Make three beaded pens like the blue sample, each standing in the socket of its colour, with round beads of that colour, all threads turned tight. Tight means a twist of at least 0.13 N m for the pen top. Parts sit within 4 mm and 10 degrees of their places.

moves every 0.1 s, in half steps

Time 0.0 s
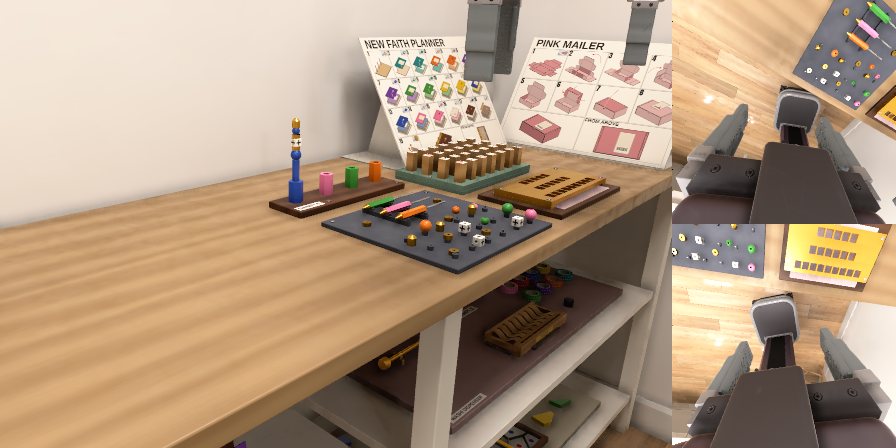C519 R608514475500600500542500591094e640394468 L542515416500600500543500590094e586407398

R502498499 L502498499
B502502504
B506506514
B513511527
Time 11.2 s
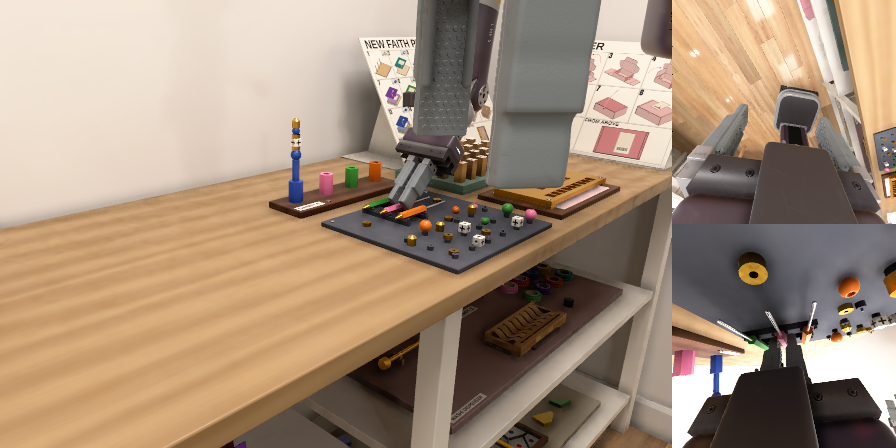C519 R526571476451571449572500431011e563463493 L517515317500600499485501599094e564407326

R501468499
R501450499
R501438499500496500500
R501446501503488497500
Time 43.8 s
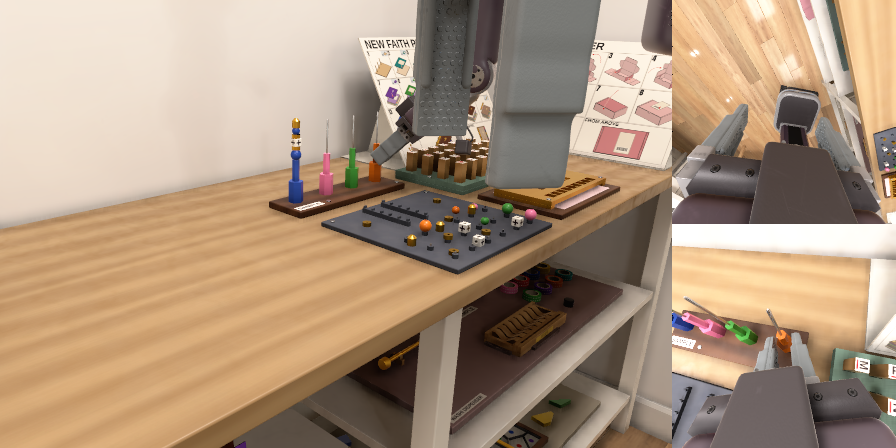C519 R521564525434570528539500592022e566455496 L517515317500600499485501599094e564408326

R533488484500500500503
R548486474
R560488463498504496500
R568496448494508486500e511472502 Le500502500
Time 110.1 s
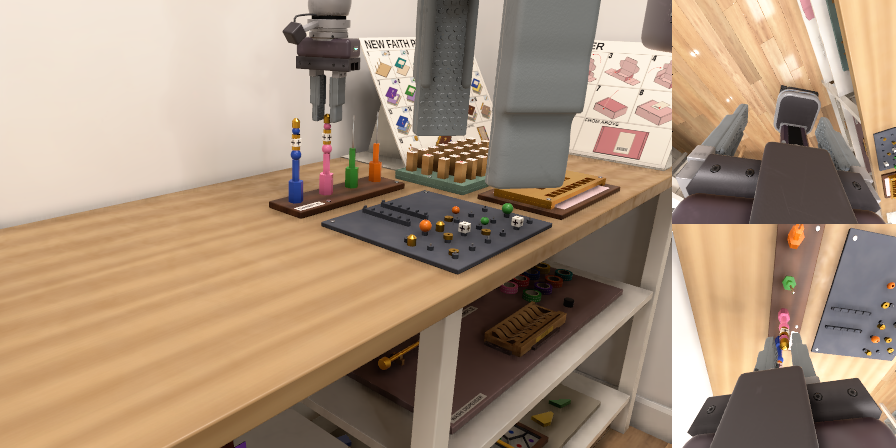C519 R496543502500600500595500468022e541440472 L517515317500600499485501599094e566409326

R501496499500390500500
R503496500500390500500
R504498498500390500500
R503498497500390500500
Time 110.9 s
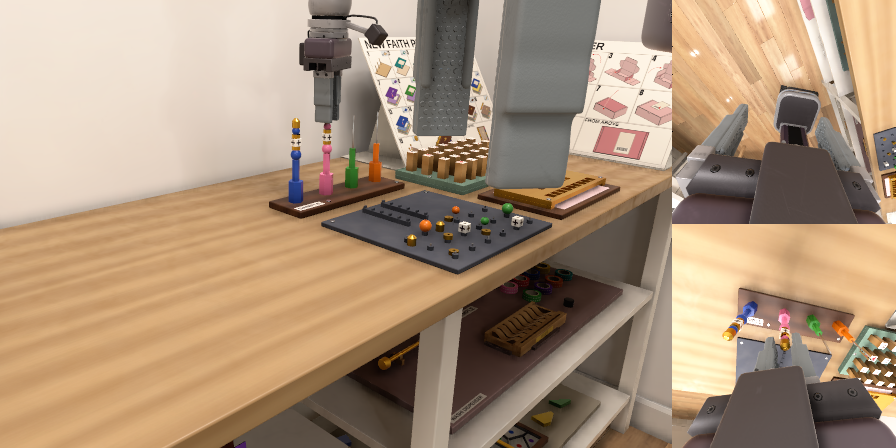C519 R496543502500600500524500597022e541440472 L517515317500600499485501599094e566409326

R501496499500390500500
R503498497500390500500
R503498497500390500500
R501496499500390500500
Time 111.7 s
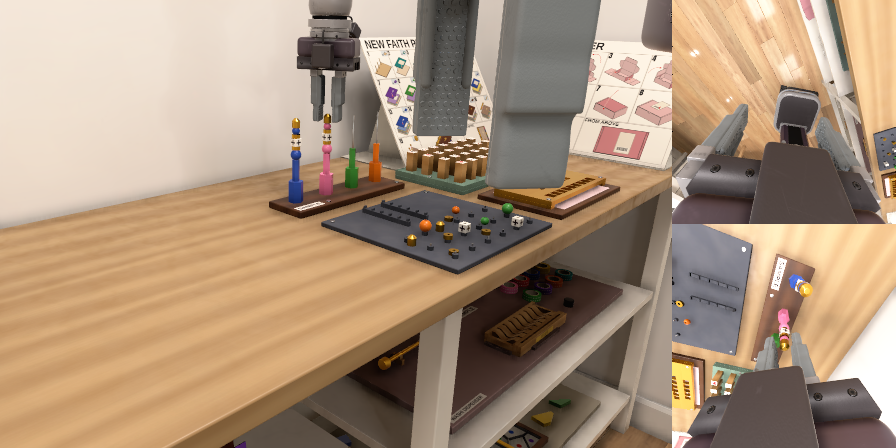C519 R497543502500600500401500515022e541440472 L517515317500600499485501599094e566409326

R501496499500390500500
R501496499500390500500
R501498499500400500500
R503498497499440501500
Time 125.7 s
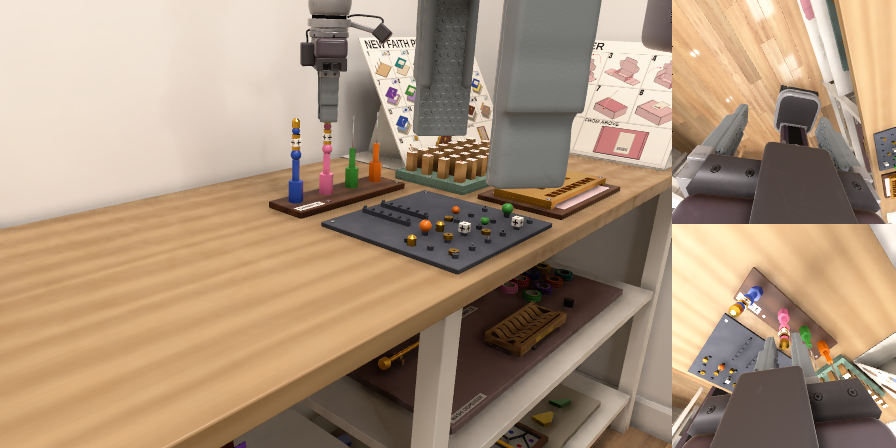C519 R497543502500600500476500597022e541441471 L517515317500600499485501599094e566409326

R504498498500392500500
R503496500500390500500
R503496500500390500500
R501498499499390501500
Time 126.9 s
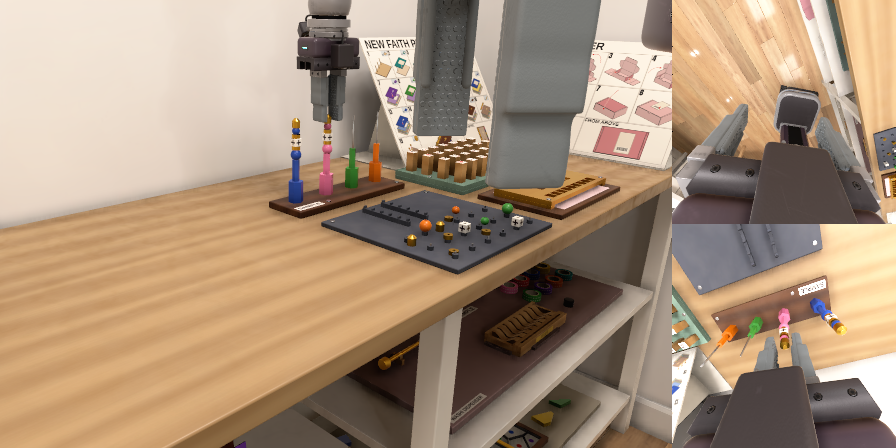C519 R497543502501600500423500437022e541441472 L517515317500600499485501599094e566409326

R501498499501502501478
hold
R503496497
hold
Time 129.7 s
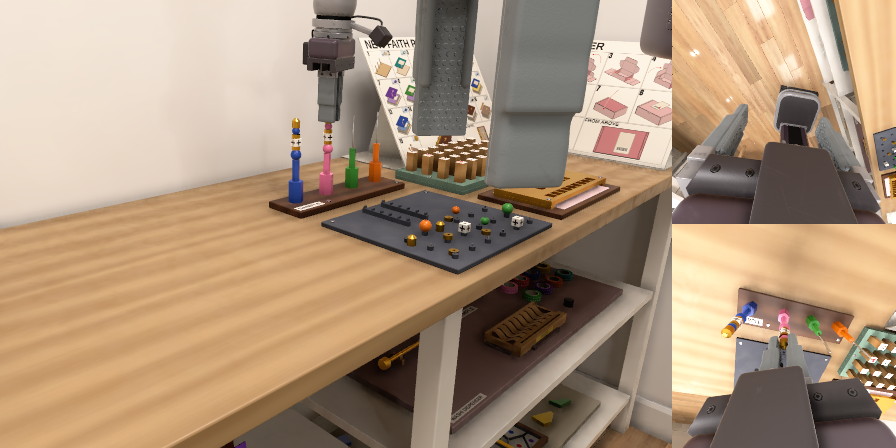C519 R497543501497600501534500594012e543439471 L517515317500600499485501599094e567410326

R510496495497578503500
R507496495496596502500
R507496495496602502500
R507496495496602502500
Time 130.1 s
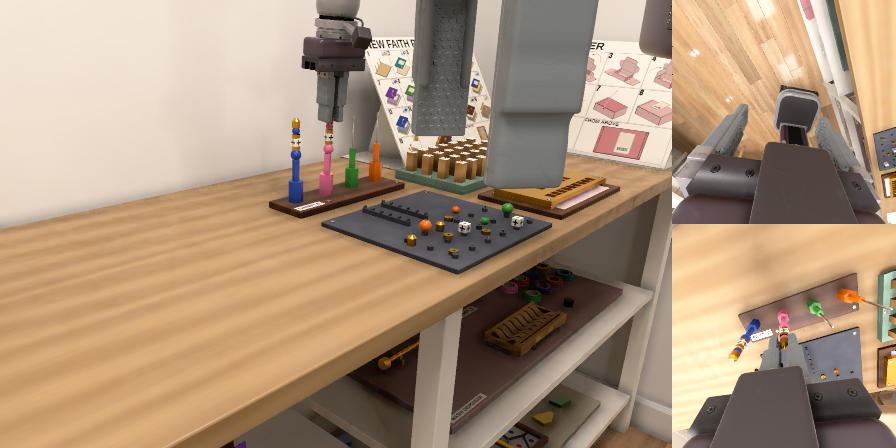C519 R498543501495600503584502553012e543438470 L517515317500600499485501599094e567410326

R507496495494602503500
R506496497494602503500
R507496498496602502500
R507496498496602502500
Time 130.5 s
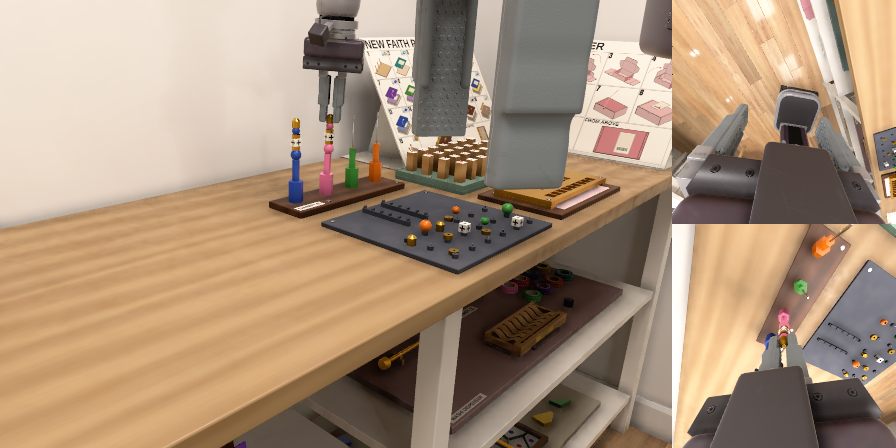C519 R497543501495600503598505481012e543438470 L517515317500600499485501599094e567410326

R508496497496602502500
R508496497494602503500
R508496497494596500500
R504496501494562495500
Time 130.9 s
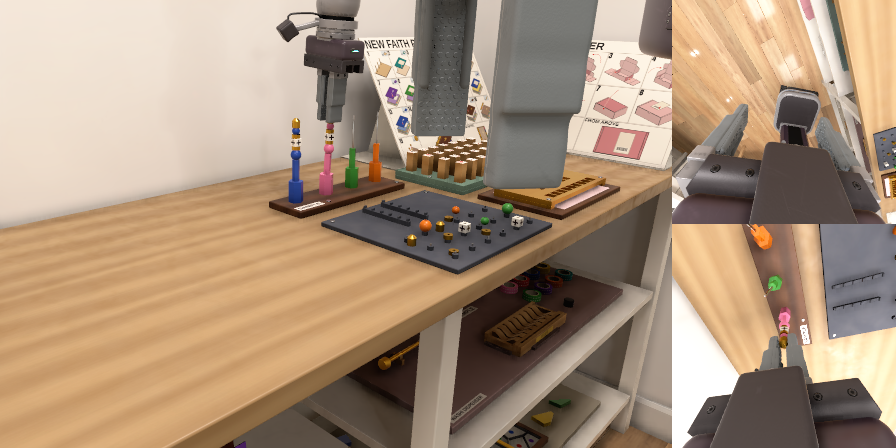C519 R497543501495600503561505421012e543438470 L517515317500600499485501599094e567410326

R499496504494524489500
hold
hold
R503496500499502499500
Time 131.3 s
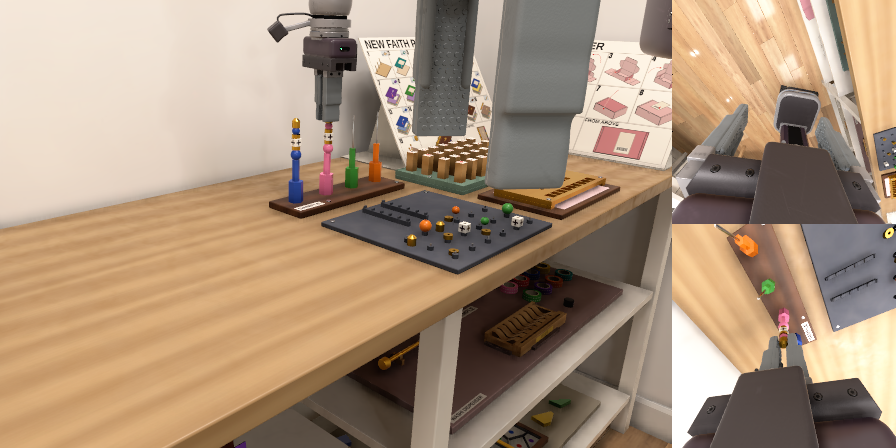C519 R497543502500600500552500415012e542441471 L517515317500600499485501599094e567410326

hold
R504496498500500500500
hold
hold
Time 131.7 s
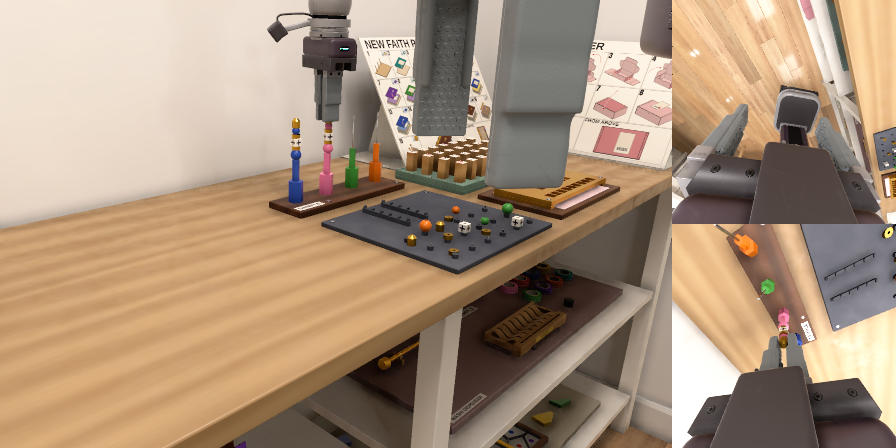C519 R496543502500600500552500415012e542441471 L517515317500600499485501599094e567410326

R503496500500488500500
R503496500500478500500
R504496498500472500500
R503496497500472500500
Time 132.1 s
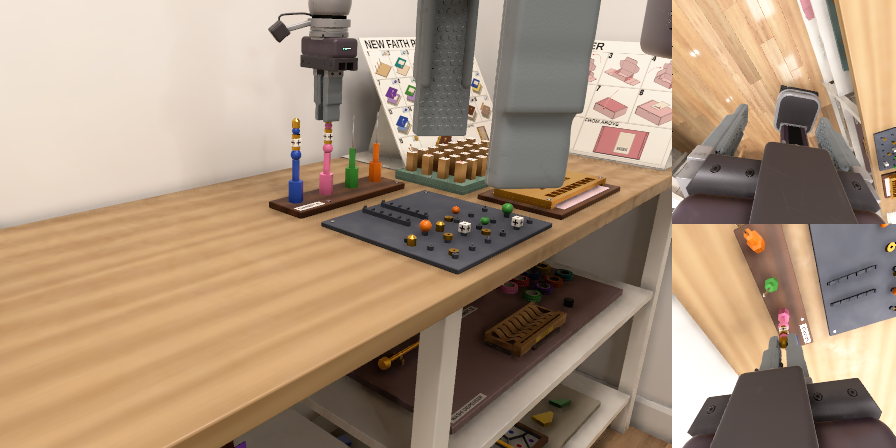C519 R496543502500600500563500422012e542441471 L517515317500600499485501599094e567410326

R501498499500472500500
R501498499500474500510
R503498497500484500500
hold
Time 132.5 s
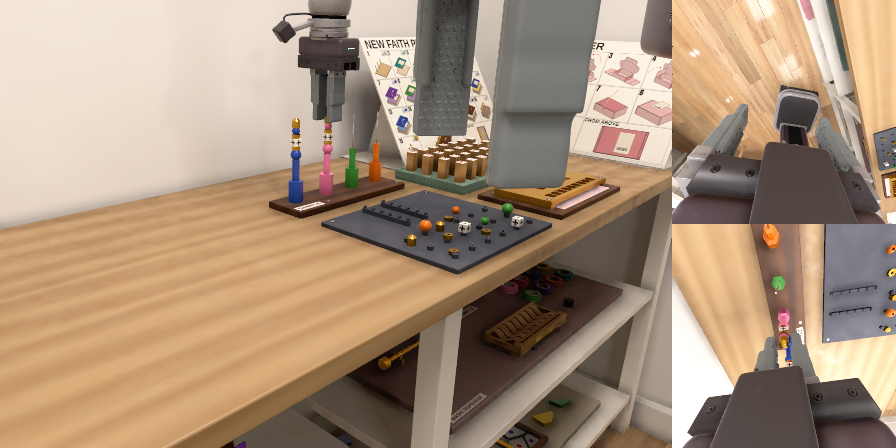C519 R496543502500600499576500434022e542442471 L517515317500600499485501599094e567410326

hold
R501496499
hold
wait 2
R503480497
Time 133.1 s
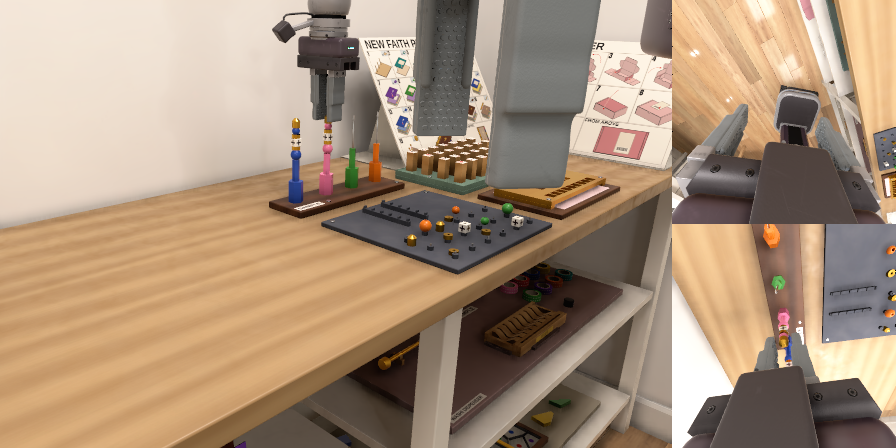C519 R496543502500600499576500435022e542442471 L517515317500600499485501599094e567410326

R508464494
R527468476
R550482459500498500503
R570502455500486500500
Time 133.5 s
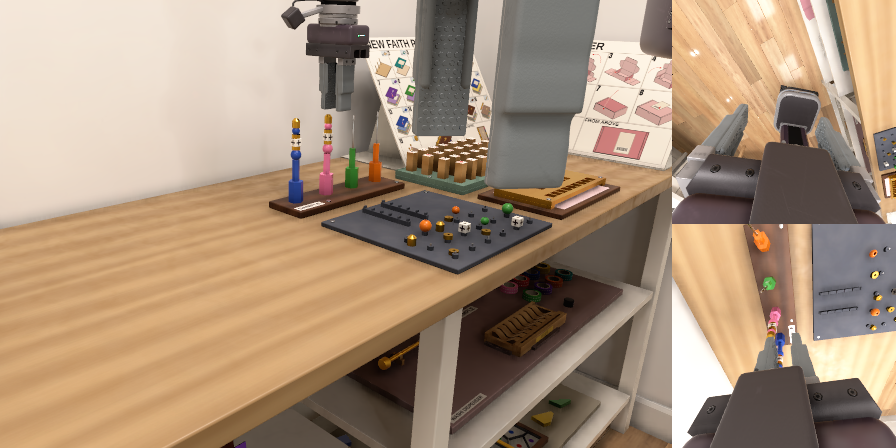C519 R502537497500600500576500435025e545433469 L517515317500600499485501599094e567410326

R582522463500474500500
R586534470500466500500
R588538474499464499500
R588538477499464499500
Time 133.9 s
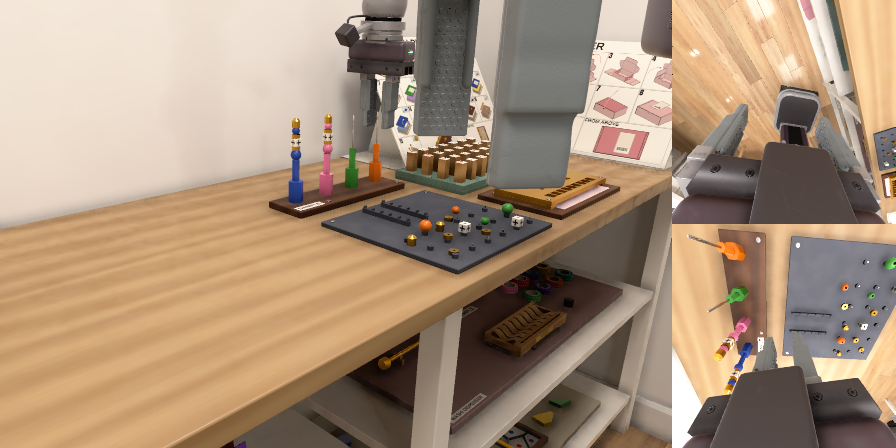C519 R519544490499600500589500454025e551428468 L517515317500600499485501599094e567410326

R588538477501464499500
R588538477501464499500
R589540476500464500500
R587538476500464500500
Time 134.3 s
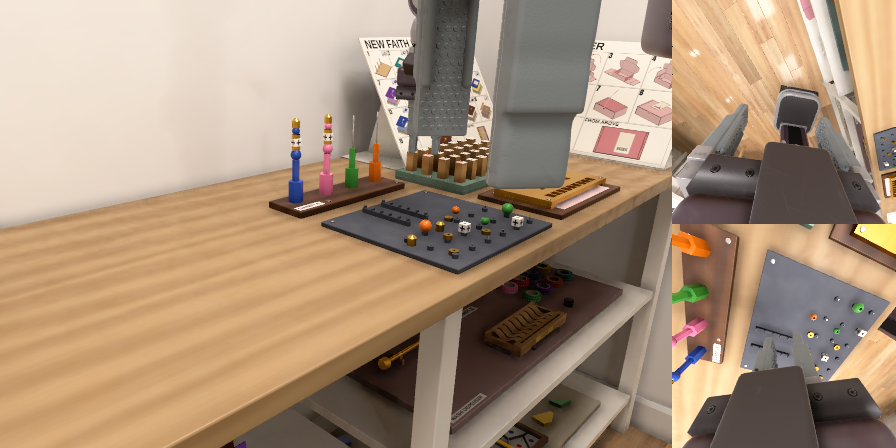C519 R536552487500600500597500477025e556429471 L517515317500600499485501599094e567410326

R588538477499462499500
R588540477499464499500
R587540476500464500500
R581536476501464501500e527532530
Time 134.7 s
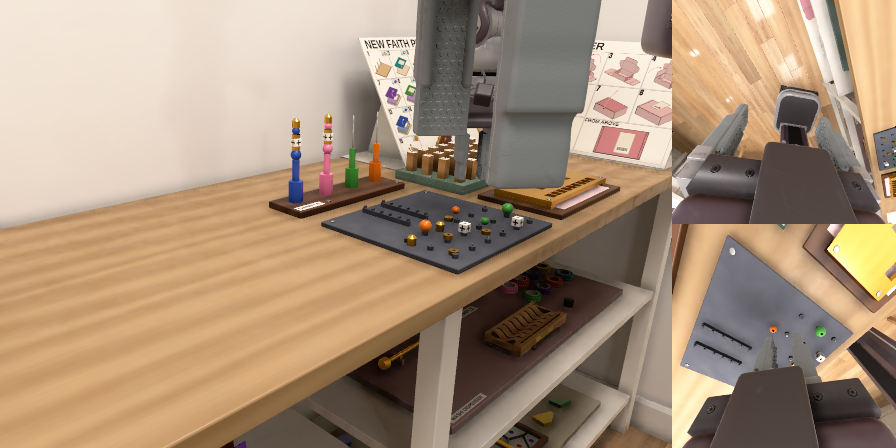C519 R557562481500600500600500508025e562435476 L517515317500600500485501599094e567410326

R575532479500468500500e530532530
R556524486501478499500e525526523
R538516488501484499500
R519506493
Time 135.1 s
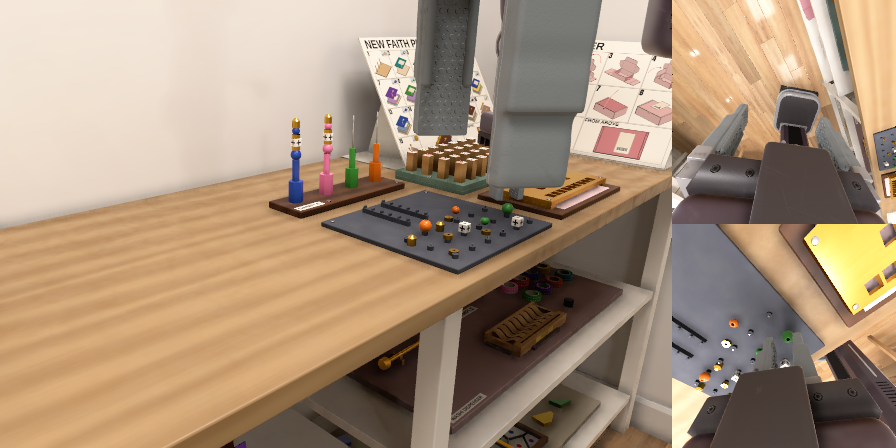C519 R569568478500600500597500525025e567441482 L517515317500600499485501599094e567410326

hold
R501498499500500500500
R500498500
hold
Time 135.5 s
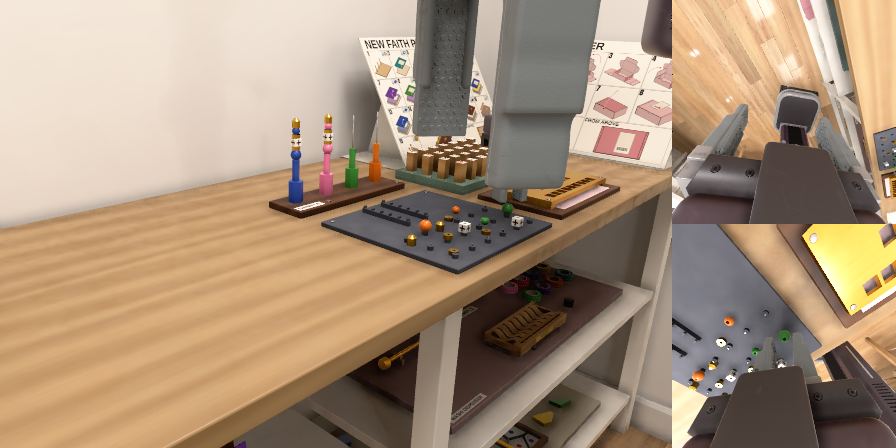C519 R570568478500600500596500527025e568441482 L517515317500600499485501599094e567410326

hold
hold
R503508500
R504518501
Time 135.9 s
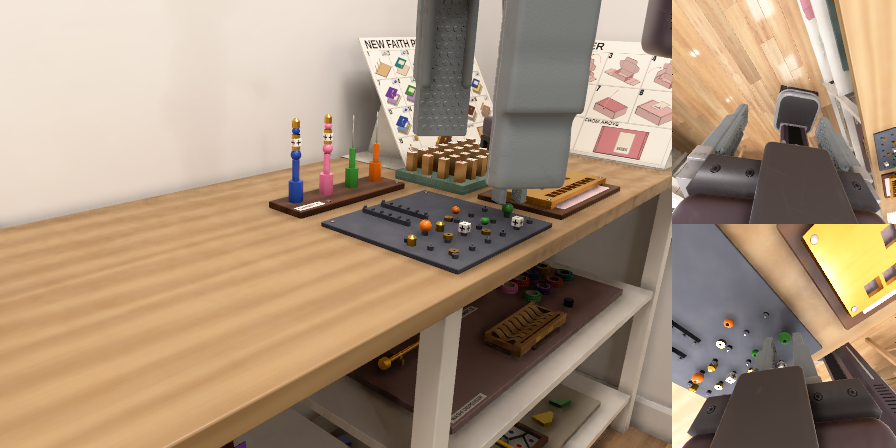C519 R570570478500600500596500527025e568442482 L517515317500600499485501599094e567410326

R504522501
R501520501
R501512499
hold
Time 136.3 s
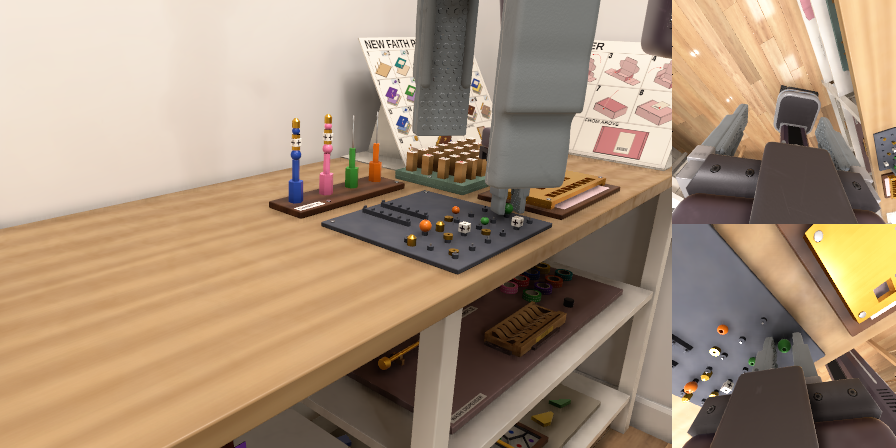C519 R570574478500600500596500527025e567447483 L517515317500600499485501599094e567410326

hold
hold
R503498500500500500489
hold
hold
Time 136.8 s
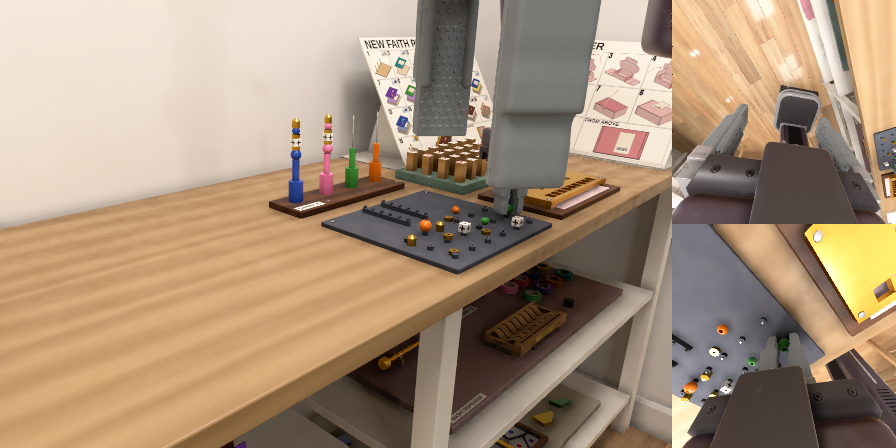C519 R570574478500600500596500527016e567447483 L517515317500600499485501599094e567410326

R501498499
R501498499500500500497
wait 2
R501480499
R499460501
R483444509
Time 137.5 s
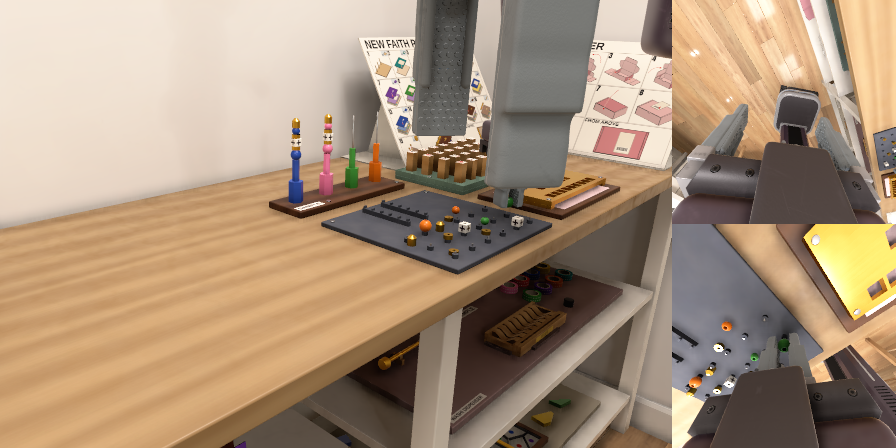C519 R570571478501600500596500527016e568442482 L517515317500600499485501599094e567410326

R463436517
R439442529
R423452538e467460486 Le500502500
R416458542
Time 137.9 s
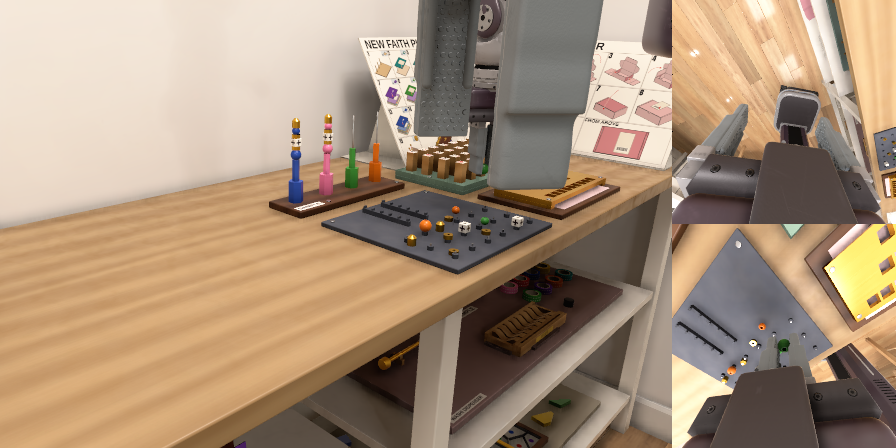C519 R558558484500600500596500527016e563431478 L517515317500600499485501599094e567410326

R416460545500500500500
R416458545
R416458542
R414458541
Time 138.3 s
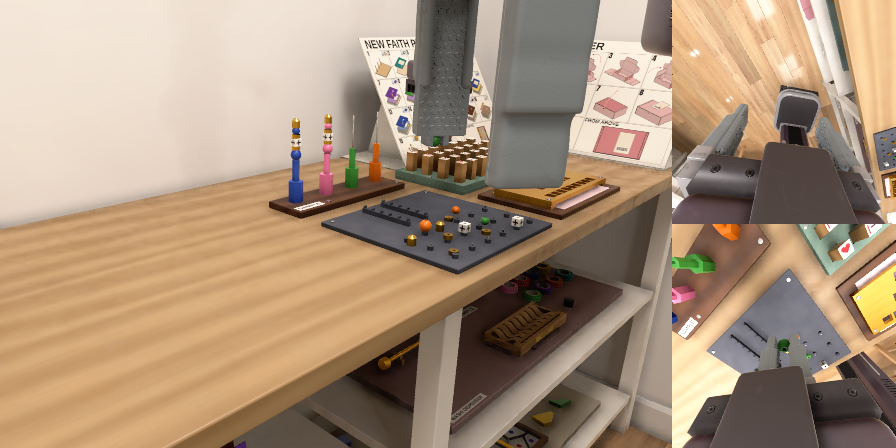C519 R539549494501600500596499527016e558427475 L517515317500600499485501599094e567410326

R416458542
R417460544
R417462547
R422466551
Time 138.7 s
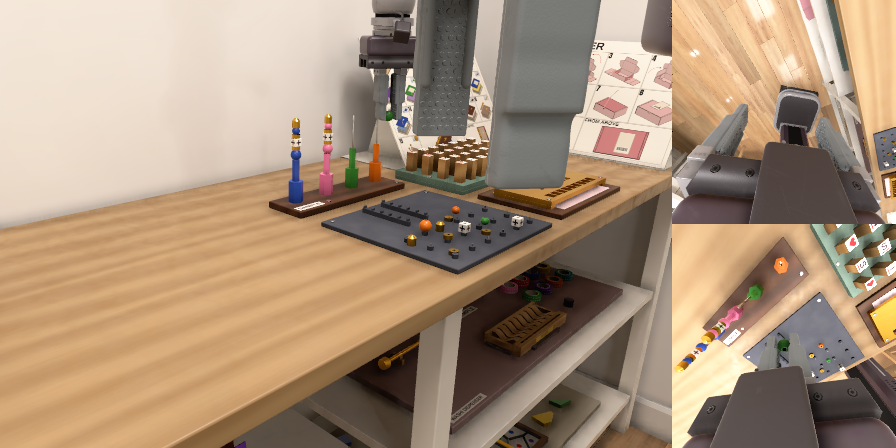C519 R520541504501600500596499527016e552429475 L517515317500600499485501599094e567410326

R432472549
R450480541
R470490527
R488494513
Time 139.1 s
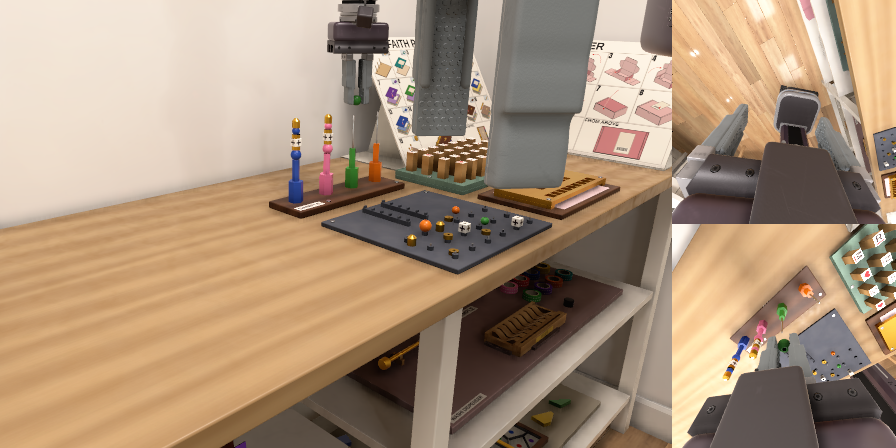C519 R508537513501600499596499527016e549435478 L517515317500600499485501599094e567410326

hold
hold
R503498497501500501500
hold
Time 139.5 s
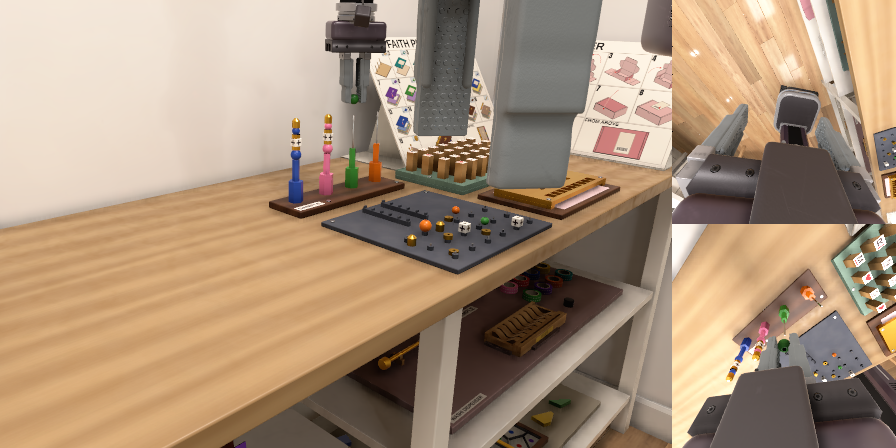C519 R508537514500600500596500527016e549435478 L517515317500600499485501599094e567410326

hold
R504510498
R504520498
R504522498
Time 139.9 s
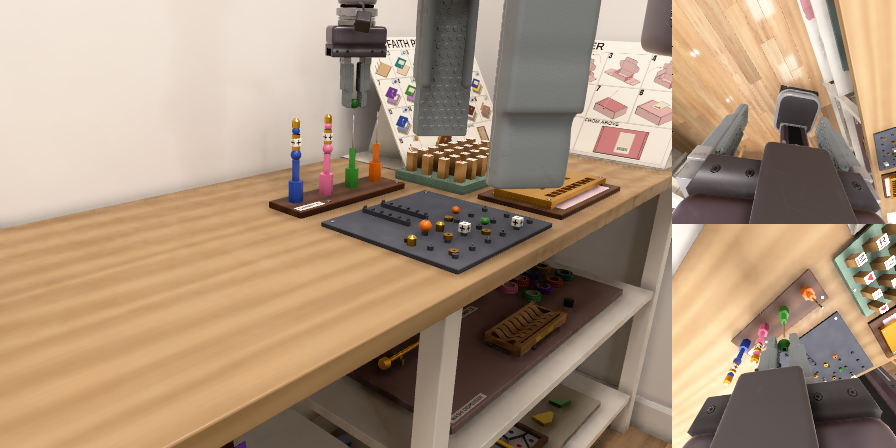C519 R508538513500600500596500527016e548437478 L517515317500600499485501599094e567410326

R501518499
R501518499
R503524497
R503540497
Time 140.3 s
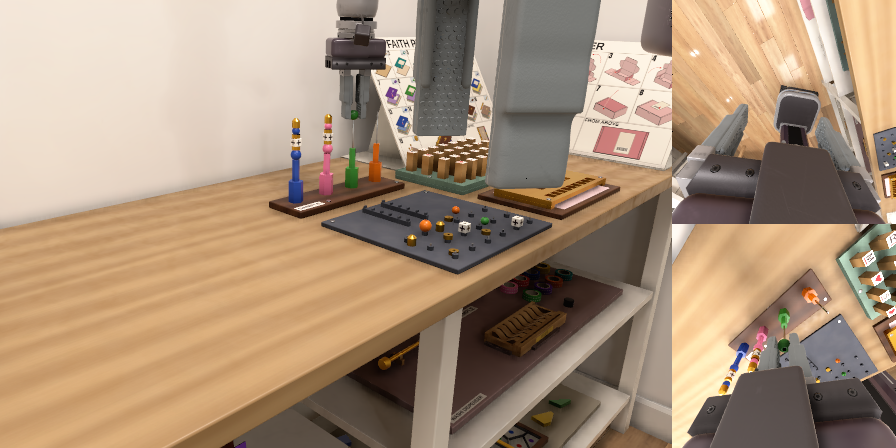C519 R508544513500600500596500527016e547441479 L517515317500600499485501599094e567410326

R501554499
R503552500
R503538500
R501518499
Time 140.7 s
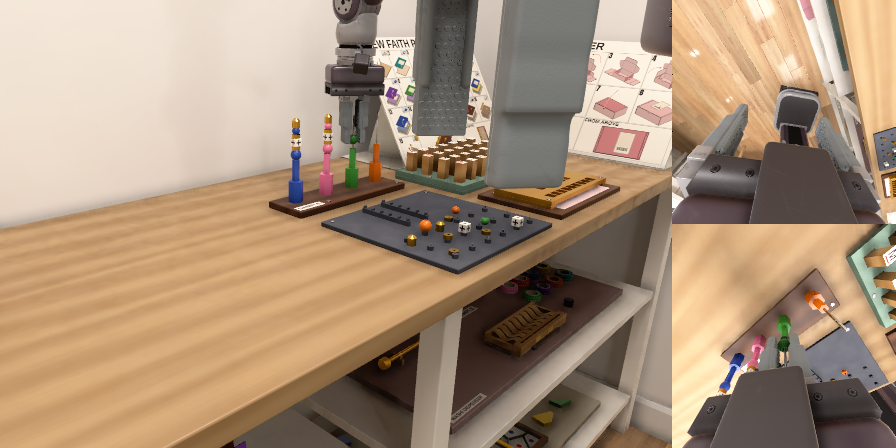C519 R508555514500600500596500527016e546449480 L517515317500600499485501599094e567410326

R503504497
hold
hold
R501498499500500500508
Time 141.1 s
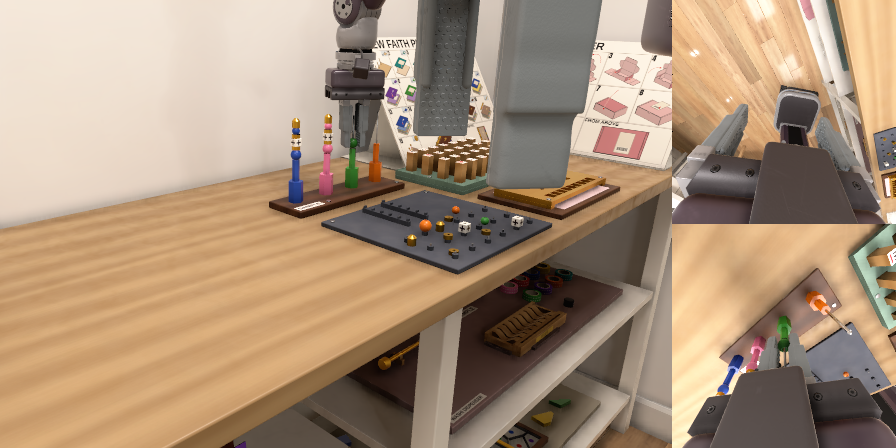C519 R508556513500600500596500527016e546450480 L517515317500600499485501599094e567410326

hold
hold
hold
hold
hold
